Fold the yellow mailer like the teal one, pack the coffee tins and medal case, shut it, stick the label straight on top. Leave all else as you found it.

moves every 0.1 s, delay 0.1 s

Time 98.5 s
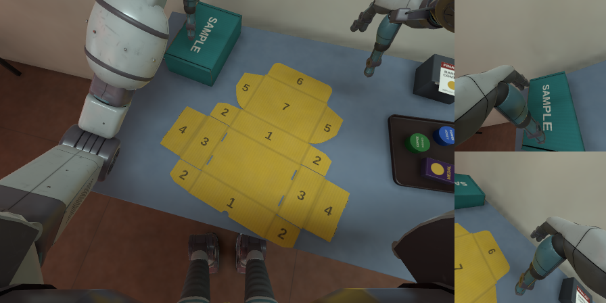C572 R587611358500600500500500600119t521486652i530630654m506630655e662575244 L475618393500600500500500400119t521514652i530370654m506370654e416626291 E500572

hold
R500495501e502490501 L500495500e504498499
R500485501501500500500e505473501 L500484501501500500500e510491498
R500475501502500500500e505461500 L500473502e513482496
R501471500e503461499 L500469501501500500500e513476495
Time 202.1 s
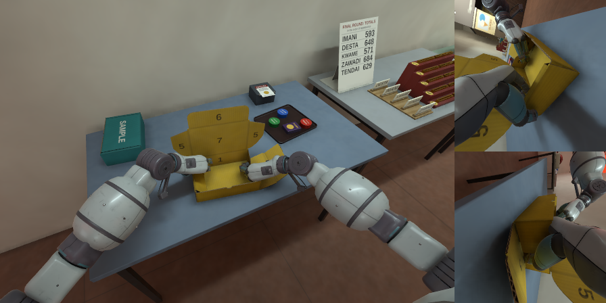C547 R524679397474562574406500467000t521549652i529567654m507565653e623628276 L467675389487582556403500477032t521468653i530415654m506416654e394638259 E490547

Lt500500501m500499500
L499502501501500501500t500498500m500500501
L498504500505500502500t501493499i500505500m500502500
L497505499508500502500t501486497i500509499m500504499
L496506499509500502500t502483496i500511498m500505498
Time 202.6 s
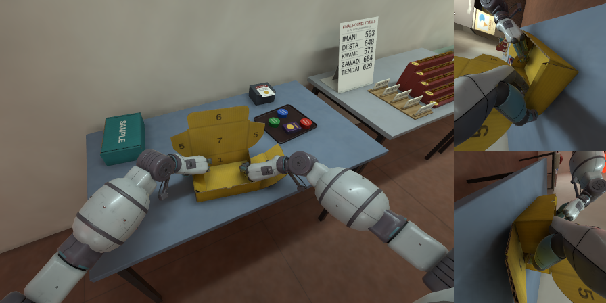C547 R524679396474562574406500467000t521549652i529567654m507565653e623628275 L467675389486579559403500477031t521467653i530415654m506416654e393638257 E490547

L496505500510500502500t502482495i500512497m500505498
L497506499510501503500t502482494i500512496m500505498
L498506499510501503500t503481493i500512495m500504498
L499506500510500502500t504480492i500513495m500504498
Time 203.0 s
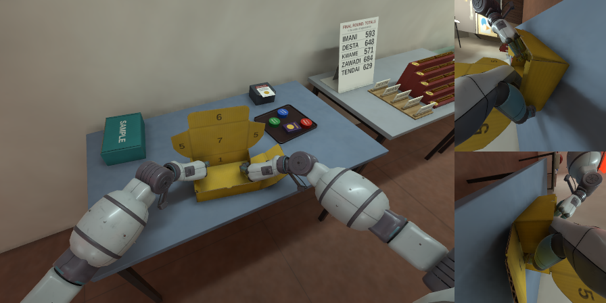C547 R524679397474562574406500467000t521549652i529567654m507565653e623628276 L465676388483570570403500477012t521456650i530424653m506422652e392641251 E490547

L499506500509500502500t504480492i500513495m500503499
Lt504482493
Lt505479492i499517494m500507499
Lt505479492i499518494
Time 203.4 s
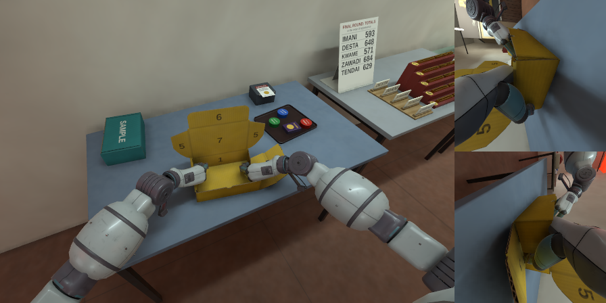C547 R524680397474562574406500467000t521549652i529567654m507565653e623628276 L464677389482560578403500477006t520452649i530426652m506425651e393643246 E490547

Lt505478492m500508498
Lt506477491i500518494m500508498
Lt506476491
L501503502500500500500t506475490i499518493m501509497
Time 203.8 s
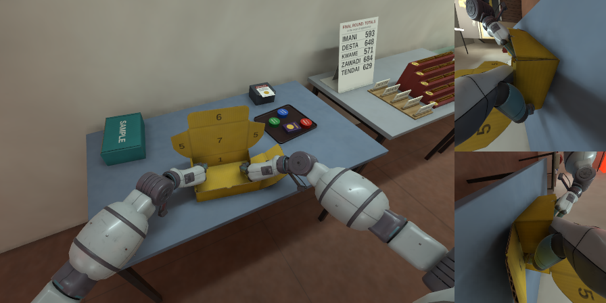C547 R524680397474562574406500467000t521549652i529567654m507565653e623628276 L464677388482560578403500478003t520452650i530428652m506428652e393643245 E490547

Lt506474490i499518493
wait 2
Lt507474490m500509496
hold
L500506502t506481493i499513495m500507496
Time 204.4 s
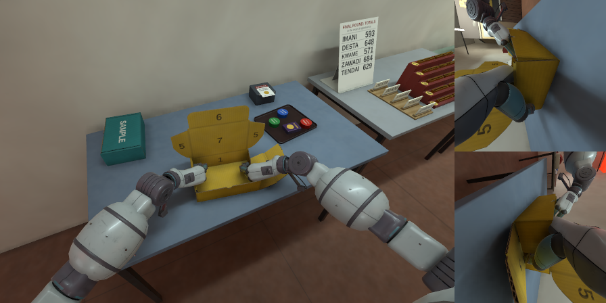C547 R524679397474562574406500467000t521549652i529567654m507565653e623628276 L464677388482560578403500477003t520452651i530429653m506428652e393643245 E490547

L500509503t506486495i499510496m500506497
L500512503500500501500t505490497i499507498m500505498
L500515502501500501500t505492498i500505498m500504498
L500517502502500501500t505493499i500504499m500503499
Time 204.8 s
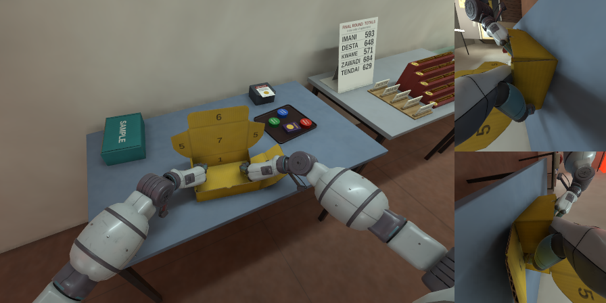C547 R523680397474562574406500467000t521549652i529567654m507565653e623628276 L464678389482559579403500478004t520454651i529429653m506429652e393643245 E490547

L500517501503500501500t502492498m500500501
L499520501504500501500t501492497i500503499
L499523501506500502500t501490497i500504499m500501501
L499523501509501503500t503491497i500503499
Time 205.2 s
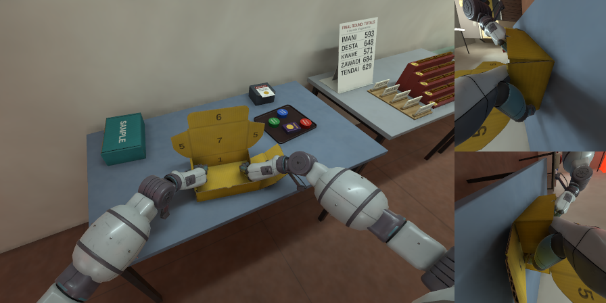C547 R523680398474562574406500467000t521549652i529567654m507565654e623628277 L465680389481559579403501477006t519455652i529430653m506428653e394644245 E490547

L498524501510501504500
L498525501511502504500t504491498
L497525502512502503500i500502500
L496522502511502503500
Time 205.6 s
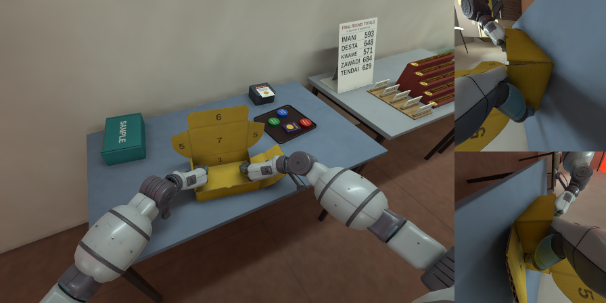C547 R523680398475562574405500467000t521549652i529567654m507565653e623628277 L465680389481560578403500476006t518457652i529431652m506430653e395644245 E490547

L496518502508502503500
L496513503506502503500
L496507504506502502500
L497504504507502501500t504490498i500503499m500501500
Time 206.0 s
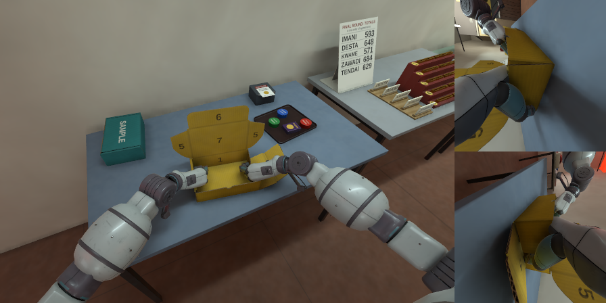C547 R523679397475562574405500467000t521549652i529567654m507565653e623628276 L465681388480563575403499476005t519456652i529430653m506429653e395644245 E490547

Li500504499
Lm500502500
Lt501490497m500503499
hold
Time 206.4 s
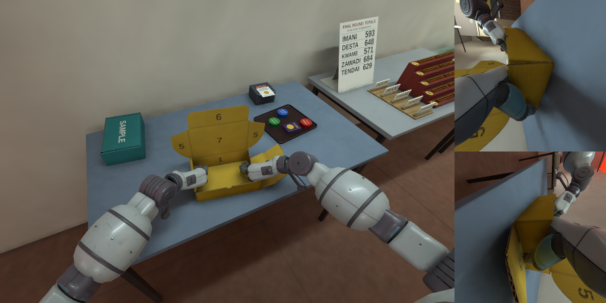C547 R523679397475562574406500467000t521549652i529567654m507565653e623628276 L465680388480561577403499475005t521455653i529430654m506429654e395644244 E490547

L498509503505503500500
L498512503506503500500t499490497
L497516502507502501500
L497519502508502502500t500490497m500501499
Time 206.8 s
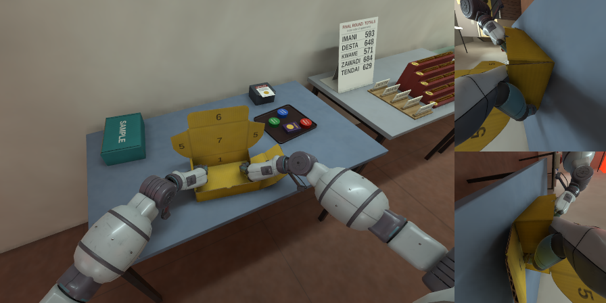C547 R523679397474562574406501467000t521549652i529567654m507565653e623628276 L465680388480559578403500475005t522456653i529431653m506430654e395644244 E490547

L497523502509503502500
L497526501511503502500
L497527501512503503500
hold
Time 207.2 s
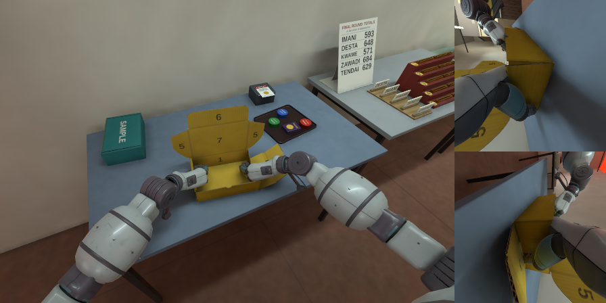C547 R523680398475562574406500467000t521549652i529567654m507565653e623628277 L465680389480559578403501475006t522457653i529431653m506430653e395645245 E490547

L496524502509503504500
L495519502507502503500
L496513503506502502500
L496507504505503501500e496500495
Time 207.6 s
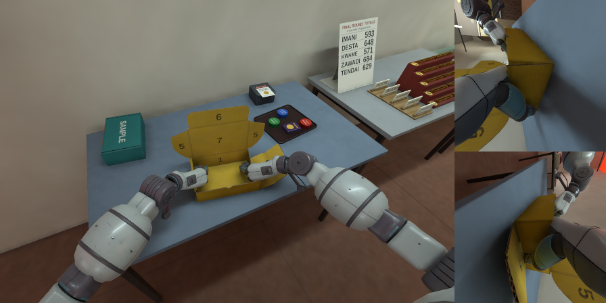C547 R523680397475562574406500467000t521549652i529567654m507565653e623628276 L465681388480562576403499475005t519456653i529431653m506430653e395644245 E490547

L497505504506503501500e495499495
L497505504
hold
hold
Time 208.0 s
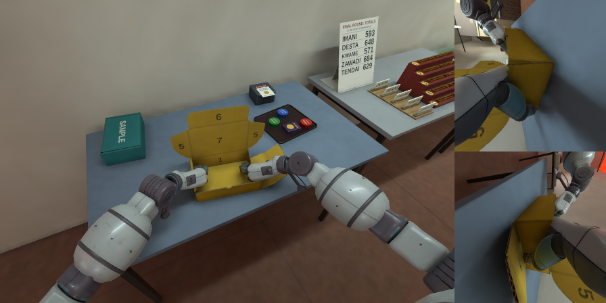C547 R523679396475562574406500467000t521549652i529567654m507565653e623628276 L465680388480561577403499476005t521456653i529430653m506429653e395644244 E490547

R500507500501499500500t504530486i500480491m500490495 Lt500490497m500502500
R502506500t502514495i500491497m500496498 Lt501481493i500510496m501505498
R503505501501500500500t499500500i499500500m501500500 Lt502470487i500517492m501509496
R504504501499500499500t499500500i499501500m500501500 Lt503467485i499520491m501510495
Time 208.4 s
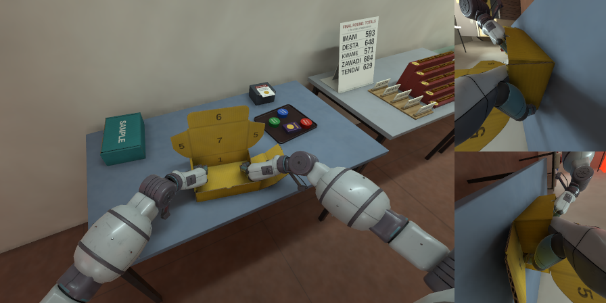C547 R524679396475562574405501467000t522549652i530568654m506565654e624628275 L465680388480560577403499476004t522455652i530431653m506430653e395644244 E490547

R503497502496499499500t499500500i499501500 Lt502467485i499520491m500511495
R502487502493499499500i500500499
R500471502493501501500t500500499i500500499m500500499
R501459502494502504500t500497499i500504500m501503499
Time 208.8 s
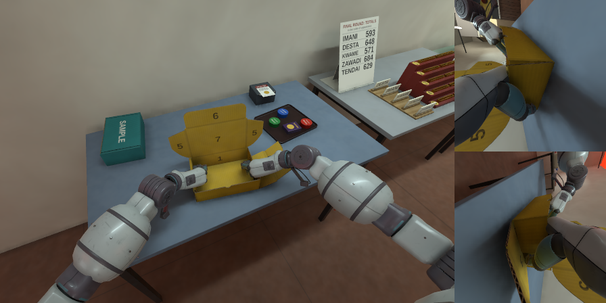C547 R525674396476568570405500468001t521547653i529569654m506567654e625625277 L464680388481560577403499476003t521454652i529431653m505431653e395644244 E490547

R505455502492503508500t500492499i500509500m500510499
R512459504489503511500t500490500i500508501m500512500
R526473508488504513500t500493501i501505501m499509501
R538486510487505513500t500498501m499502501
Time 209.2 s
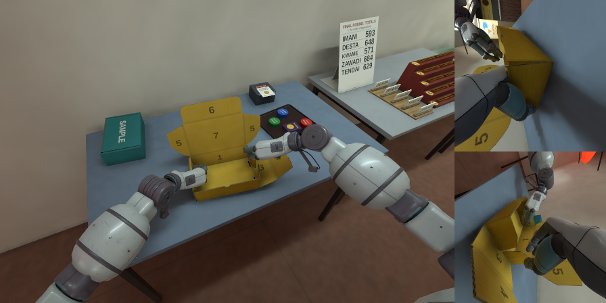C547 R529655398470573562405484473018t521539652i529576654m507578654e630619281 L464680388481560578403500477003t522454652i530431653m505431653e394643244 E490547

R545498511487505513500
R548503512487504513500 Lt501467485
R548507512487504512500e502500497
R547506512488505512500e501498500
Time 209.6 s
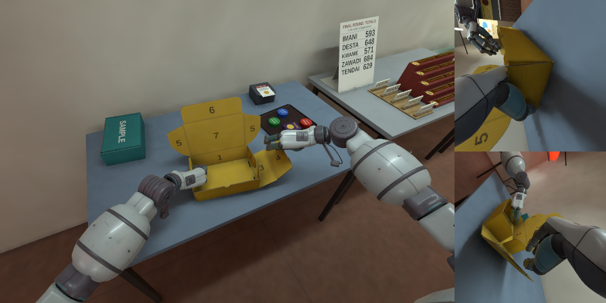C547 R548653402459577549409461485019t521538653i530577655m506578654e632618278 L464680388481560578403500477003t522454652i530431653m505431653e394643244 E490547

R547509512488505512500e498500502
R544515511488505512500
R533529509487505511500
R520540507487505511500 Lt500467485
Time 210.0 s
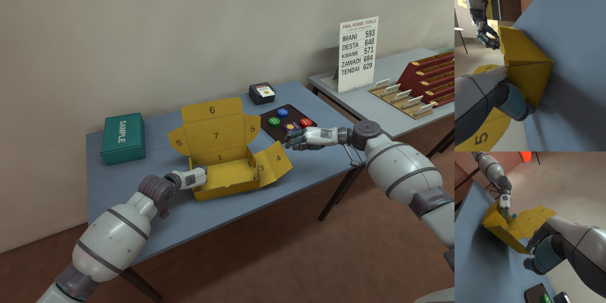C547 R568657406447575539418443499019t521538653i530577655m506578654e631618280 L464680388481560578403500477003t521454652i530431653m505431653e394644244 E490547

R509549505489504509500
R503548504492503507500e476513513
R499531501495502503500e486507508
R498512500e496502502
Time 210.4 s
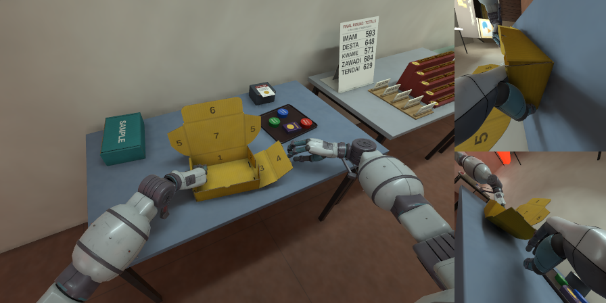C547 R571676407438572531427433512019t521538653i530577655m506578654e621624285 L465680388481560578403500477003t521454652i529431653m505431653e394643244 E490547

hold
R500503499
hold
R500502501500500500500 Lt499467485
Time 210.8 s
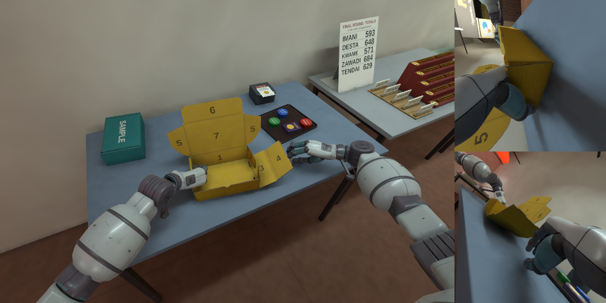C547 R571677407439573530427433513019t521538653i530577655m506578654e620625286 L464680388481560578403500477003t521454652i529431653m505431653e394644244 E490547

L499506500502501502500
L500506500502501504500
L501506500502501505500
L501506500502501505500
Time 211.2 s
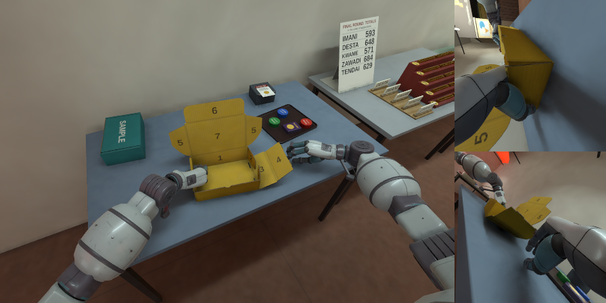C547 R571677407439573530427433513019t521538653i530577655m506578654e620625286 L465680388479560577403496477003t521454652i529431653m505431653e395644244 E490547

L500506500502501505500
hold
hold
R492500496t500499500i500502500m500502500 L499506500t498468485
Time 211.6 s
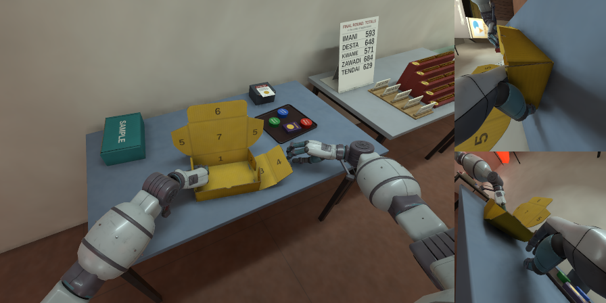C547 R571677407439573530427433513019t521538653i530577655m506578654e620625286 L465680388477559577403492477003t521454652i529431653m505431653e396644245 E490547

R484497492501499500500
R481491492501497500500t500495500i500505500m500505500
R480483496501494500500t500498500i500501500m500501500
R476481497500492499500t500496500i500504500m500504500
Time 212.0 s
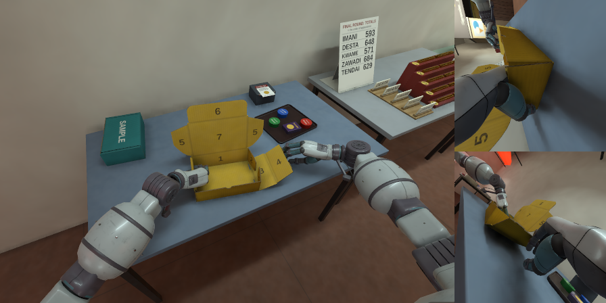C547 R565674405438573529426433510025t521536653i530580655m506581654e620626283 L465680388477560577403492477003t521454652i529431653m505431653e396644246 E490547

R473483497500491498500t500499500i500501500m500501500
R473486498500490498500t500495500i500505500m500505500e496493515
R473489499500489499500t500499500i500501500m500502500e493493519
R473491499500489498500t500496500i500504500m500505500
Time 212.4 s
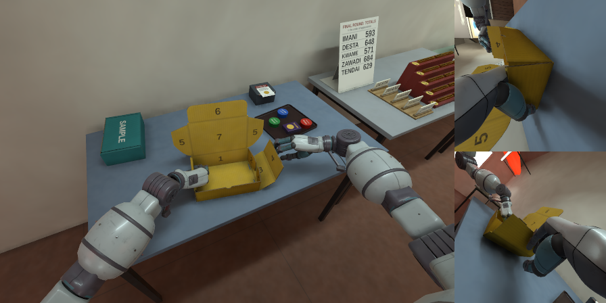C547 R553666403437574521424435499031t521533653i530584655m506584654e620624287 L465680388477560577403492477003t521454652i529431653m505431653e396644246 E490547

R472494498500489496500t500499500i500501500m500503500
R473494499500489496500t500495500i500505500m500506500
R475497500500489496500t501498500i500503500m500501500
R476500500500490496500t501495500i500507500m500503500 Lt497468486
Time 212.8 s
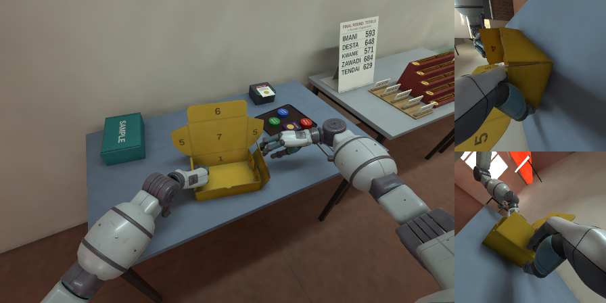C547 R541663402438577511422439485037t521530653i530586655m506589654e615621295 L465680388477560577403492477003t520454652i529431653m505431653e396644245 E490547

R478502500500491496500t500494500i500510500m500505500
R486503500t500493500i500512500m500506500
R496502500500498499500i500510500
R500500500t500497500
